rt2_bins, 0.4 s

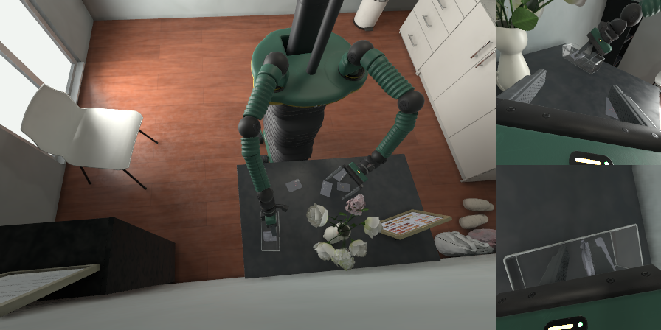R 694 -300 766, 52 14 -84, 85 -18 49, 35. L 569 33 888, 37 -89 -27, -92 -38 0, 110. Base. Camera 844 -508 2105, -36 10 -93, 20 98 3

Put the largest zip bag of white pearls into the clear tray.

0 126 128 132 128 128 128 172 128 128 128 128 128 128 0 128 128 128
